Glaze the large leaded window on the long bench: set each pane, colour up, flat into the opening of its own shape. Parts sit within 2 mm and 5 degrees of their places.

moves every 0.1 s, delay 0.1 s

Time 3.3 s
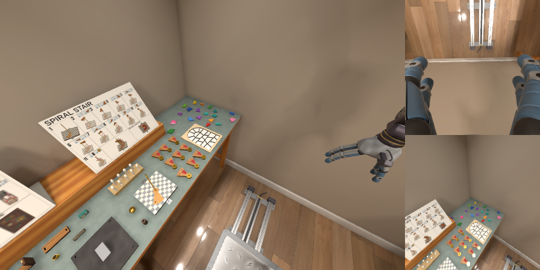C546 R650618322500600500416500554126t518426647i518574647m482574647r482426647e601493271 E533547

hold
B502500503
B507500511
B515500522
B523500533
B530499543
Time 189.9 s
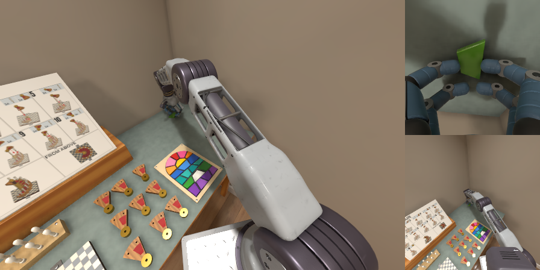C543 R458628436507598516409500541025t518477631i518518631m482512630r482488630e497540347 E488544

Rt500507498i500491497m500494498r500506498
R500497500i500490497m500495499r500505499
R500494500m500496499
R500488500t500507497i500489495
R500485500
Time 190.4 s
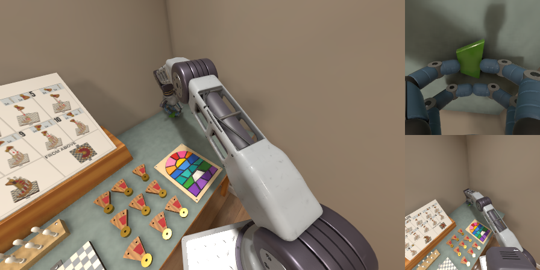C543 R458626436507598516409500541025t518477632i518518632m482507628r482493628e497539347 E488544

R500488500
hold
hold
hold
R505497489500510500500
R511495476500521500500
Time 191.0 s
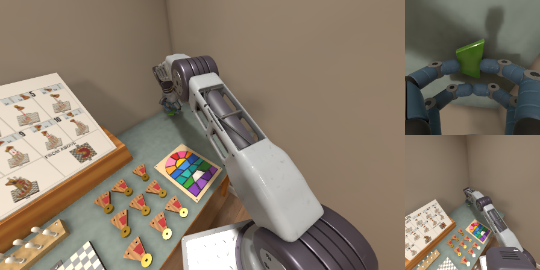C543 R458622436507598516409500541025t518477632i518518632m482507628r482493628e497537346 E488544

R517493460500533500500
R522496449500542499500
R524495443500546499500
R523498442500547500500
R522498442499548500500
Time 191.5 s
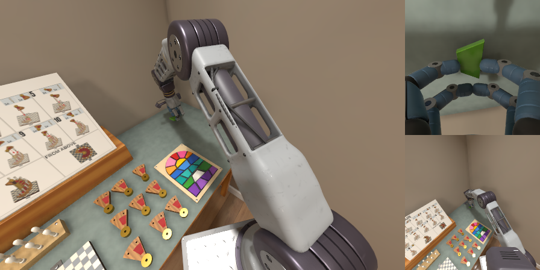C543 R467620415515598509450500586025t518477632i518518632m482507628r482493628e500516336 E488544

R521498442499548499500
R520499442499548499500
R519500442499547500500
R518500443499547500500
R517499443499548500500
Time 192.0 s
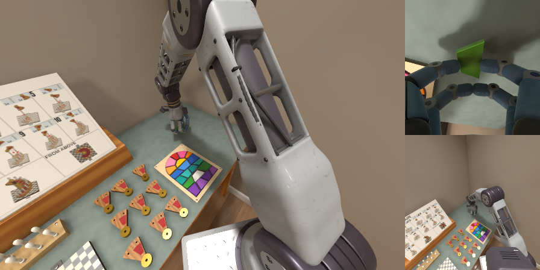C543 R478619383517598495534499594025t518477632i518518632m482507628r482493628e506499323 E488544

R515500443499548500500
R515500444499547500500
R515500446499547500500
R514500447499547500500
R514502448498547500500
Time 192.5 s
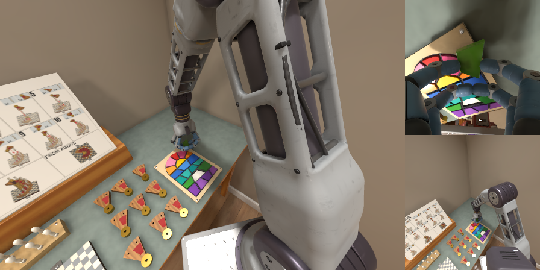C543 R486620353506599484594500535025t518477632i518518632m482507628r482493628e514486311 E488544

R514502449499547500500
R513503453499544500500
R512503458499540500500
R510505468499532500500
R507505477500523500500
